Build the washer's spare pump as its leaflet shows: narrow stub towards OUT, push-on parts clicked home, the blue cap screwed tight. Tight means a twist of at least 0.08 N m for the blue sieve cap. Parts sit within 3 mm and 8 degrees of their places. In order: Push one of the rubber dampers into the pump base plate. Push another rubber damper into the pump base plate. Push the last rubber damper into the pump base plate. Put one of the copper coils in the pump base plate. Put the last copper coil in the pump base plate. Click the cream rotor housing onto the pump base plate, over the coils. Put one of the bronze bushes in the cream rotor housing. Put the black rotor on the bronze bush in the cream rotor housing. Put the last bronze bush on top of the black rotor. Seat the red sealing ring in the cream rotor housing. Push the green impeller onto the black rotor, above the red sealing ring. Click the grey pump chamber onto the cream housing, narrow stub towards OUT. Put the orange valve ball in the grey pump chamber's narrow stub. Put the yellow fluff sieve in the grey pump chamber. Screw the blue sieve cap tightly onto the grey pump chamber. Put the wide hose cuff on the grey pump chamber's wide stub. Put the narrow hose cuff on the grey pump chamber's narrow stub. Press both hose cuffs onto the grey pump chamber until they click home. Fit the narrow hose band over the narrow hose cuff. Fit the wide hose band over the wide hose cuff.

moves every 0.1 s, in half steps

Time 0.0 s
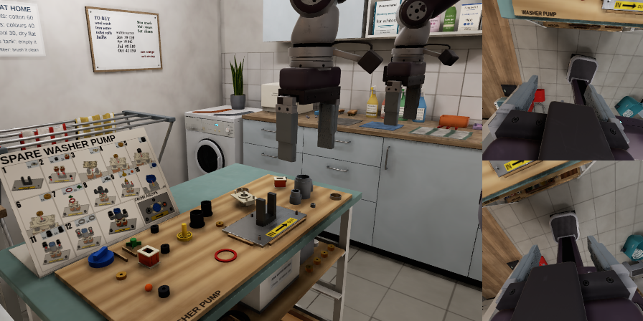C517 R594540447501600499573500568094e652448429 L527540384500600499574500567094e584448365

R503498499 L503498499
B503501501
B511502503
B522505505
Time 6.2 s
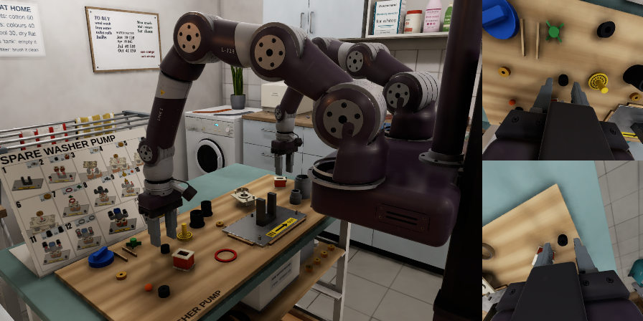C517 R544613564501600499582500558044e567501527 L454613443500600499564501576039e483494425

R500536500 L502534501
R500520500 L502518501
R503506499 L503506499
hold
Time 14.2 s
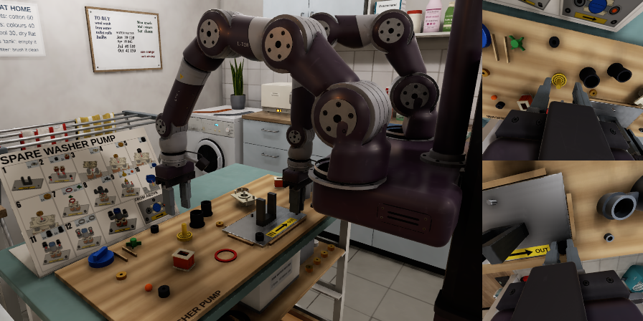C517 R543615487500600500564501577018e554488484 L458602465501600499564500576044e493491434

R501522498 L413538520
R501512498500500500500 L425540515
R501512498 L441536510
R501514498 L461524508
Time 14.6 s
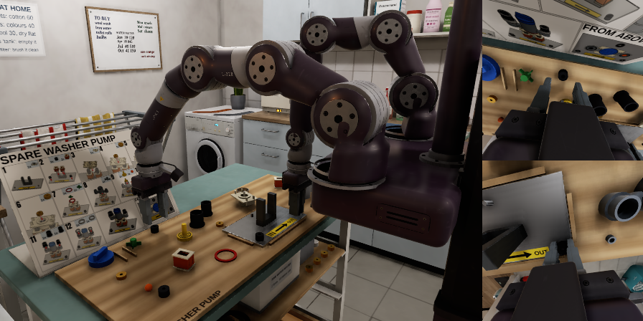C517 R543616487500600500564500577020e553489484 L443610468501600499564500576044e485507435

L483510506
L496502502
hold
hold
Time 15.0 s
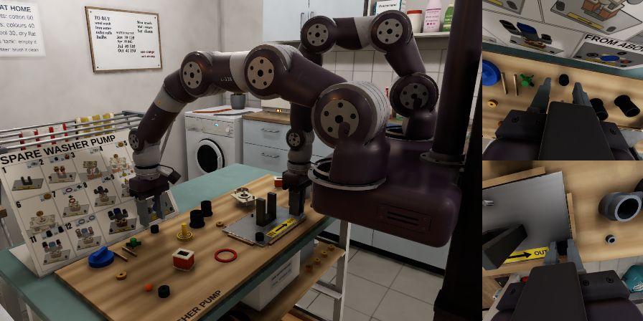C517 R543616487500600500564500577020e553489484 L441611469500600500564500577044e484510436

hold
hold
L499498502
hold
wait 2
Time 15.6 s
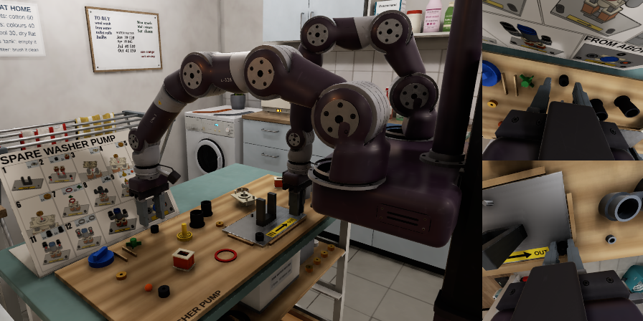C517 R543616487500600500564500577020e553489484 L441611469500600500564500577044e484510436

R501504498 L505512503
R501496498499500502500 L507524504
R501494498 L505522503
R501492498 L503516499
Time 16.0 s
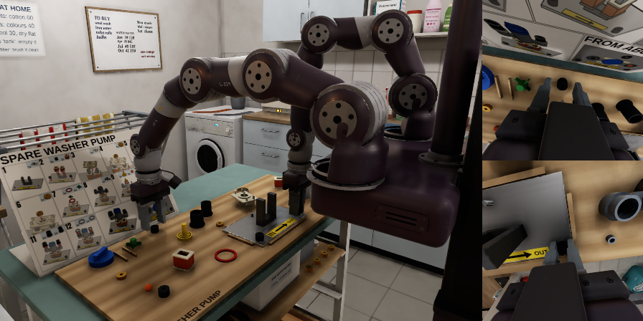C517 R543616487499600500564501577020e554489483 L442615470500600499564500577044e484513436

R501494498 L504514498
L504512498
hold
L503502499
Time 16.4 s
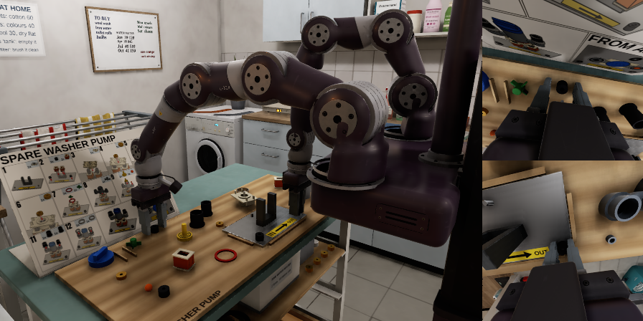C517 R543616487499600500564501577020e555489483 L442618470500600500564500577044e483515436

hold
hold
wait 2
L502498497
hold
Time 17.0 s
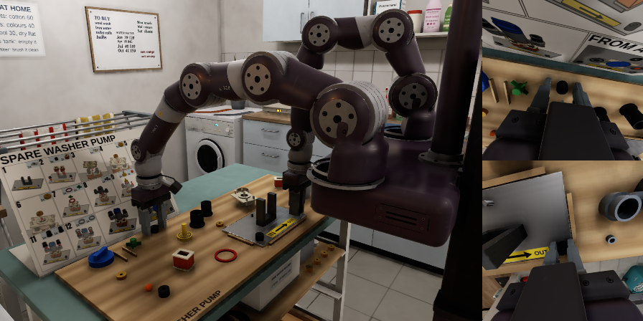C517 R543616487499600500564501577020e555489483 L442618470500600500564500577044e483515436

L504498498
hold
hold
R501496498500500500530 L504498498500500500460
L504498498500500500460
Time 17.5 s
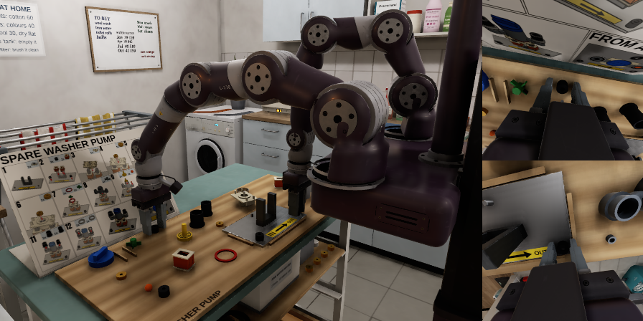C517 R543616487499600500564501577044e554489483 L442618469500600500564500577024e484515436

R501496498 L503498499500500500461
hold
R502496501 L503498499
R502488501 L501486498
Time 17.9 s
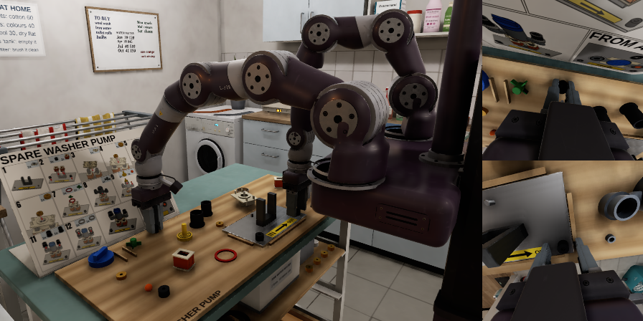C517 R543615487499600500564501577050e555489483 L442618469500600499564500577017e484515436

R501476503500496500500 L506470501
R500452525501472498500 L530452508
R498432552501446498500e506438538 L555440513e513468505
R500436569501430498500 L567436515
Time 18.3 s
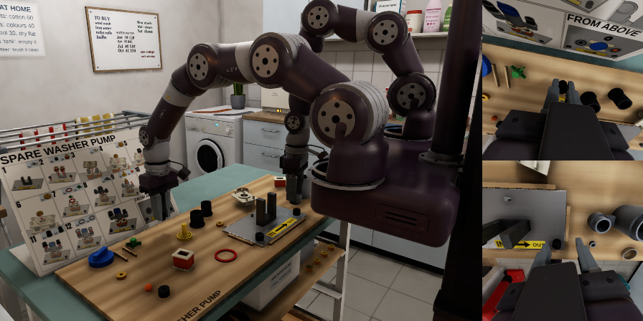C517 R542604495499600500540500591050e556479487 L449607471500600500564500577017e488506436

R502452574500424500500 L575438517
R498464577500420500500 L581456518
R494470579503418499500 L588476520
R492474578503418499500 L591490522
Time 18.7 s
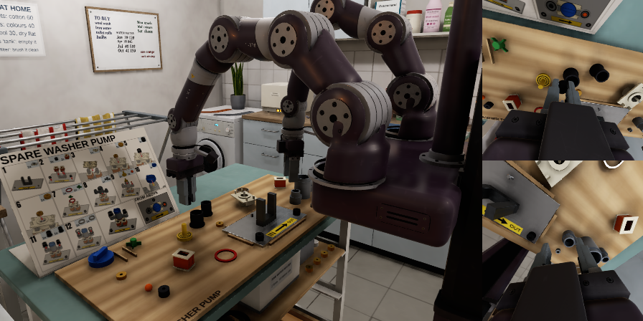C517 R541596512499600499481501598050e563474495 L468600475499600500564501577017e499493438

R492476578503418499500 L591496522
R495484578503420499500 L591502522500502500500
R495492578503420499500 L591508522
R495498578503418499500 L589518521
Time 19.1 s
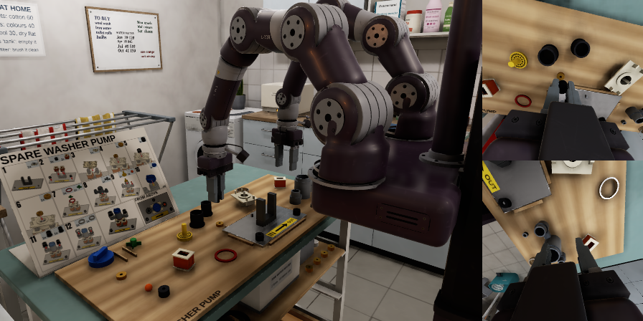C517 R540593529500600499427501569050e566475503 L487601480499600500565501576017e510489442

R495508578503418499500 L588524520
R494532575503422499500 L585528520
R492552571502426501500 L583528519
R493556561502436501500 L574526516
